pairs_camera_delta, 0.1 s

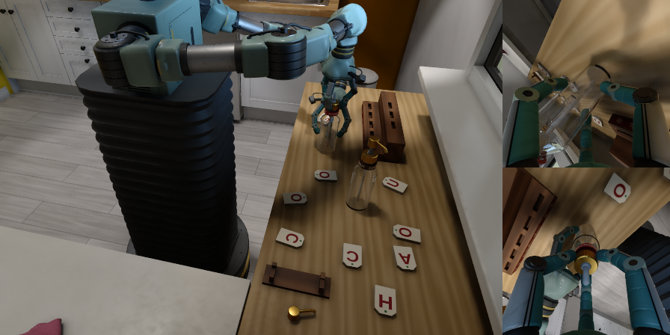R 251 -198 1051, -1 77 64, -100 -4 4, 36, tips 0 -26 147, 23 13 147, -23 13 146. L 256 -115 1141, -19 98 -4, 20 9 98, 59, tips 0 32 145, 34 -20 146, -35 -20 146. Base. Camera 701, 0 -77 -64

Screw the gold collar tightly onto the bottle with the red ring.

R: position x=+1 y=+0 z=+0 rotation rx=-0.1 ry=-7.8 rz=-7.1 grip=-19 thumb thumb_x=+0 thumb_y=+4 thumb_z=-2 index index_x=-6 index_y=-3 index_z=-3 middle middle_x=+5 middle_y=-3 middle_z=-2 | L: position x=+0 y=+0 z=+0 rotation rx=+0.0 ry=+0.0 rz=+0.0 grip=-15 thumb thumb_x=+0 thumb_y=-1 thumb_z=+0 index index_x=-21 index_y=+3 index_z=-6 middle middle_x=+21 middle_y=+4 middle_z=-6 | base forward=+0 left=+0 turn_left=+0.0
